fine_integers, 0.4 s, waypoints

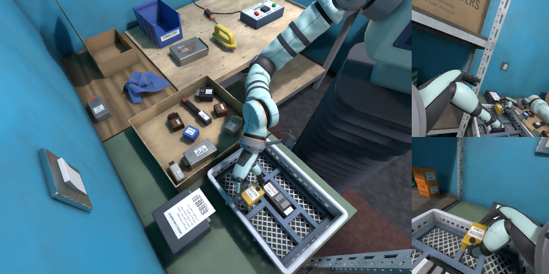R 565 -249 1000, 29 51 -81, 91 -41 7, 35, tips 12 7 104, 13 70 105, 5 38 53. L 488 73 1205, -17 -92 -37, -95 25 -18, 81, tips 13 10 103, 18 -89 104, 3 -89 105. Base. Camera 740 -234 1525, -42 -33 -84, -52 85 -7
56464,-24915,99965,-22886,-15210,-7998,3462,1229,665,10443,1302,6961,10528,520,3813,5253,48817,7321,120519,11778,-17336,10162,8060,1270,1026,10333,1784,-8898,10428,343,-8947,10526,0,0,0

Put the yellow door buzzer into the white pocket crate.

56624,-24835,95589,-22753,-15203,-7962,1955,1529,2365,10343,1366,5258,10326,520,3815,5245,48869,7324,120495,11782,-17326,10152,8060,1269,1025,10334,1784,-8896,10429,343,-8945,10527,-9,-4,-1
